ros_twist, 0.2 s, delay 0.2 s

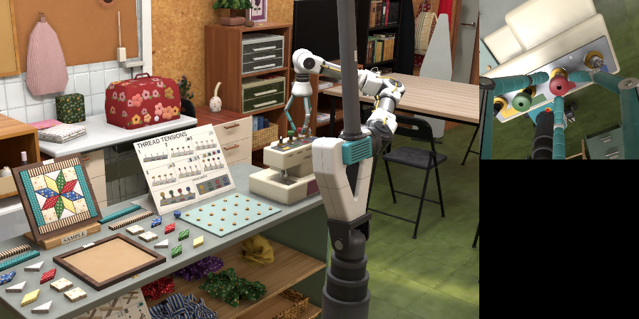R 498 -353 1041, 0 0 -100, -84 -54 0, 34, tips 0 -23 199, 20 12 200, -21 12 199. Base. Camera -963 1561 1717, 65 -69 -32, -72 -69 1

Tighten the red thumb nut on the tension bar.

twist: {linear: {x: 0.000, y: 0.000, z: 0.000}, angular: {x: 0.00, y: 0.00, z: 0.00}}
gripper: {position: 0.009}
thumb: {thumb_x: 0.000, thumb_y: 0.014, thumb_z: 0.000}
index: {index_x: -0.013, index_y: -0.008, index_z: 0.000}
middle: {middle_x: 0.012, middle_y: -0.006, middle_z: 0.000}
cmd_vel: {linear: {x: 0.000, y: 0.000}, angular: {z: 0.00}}
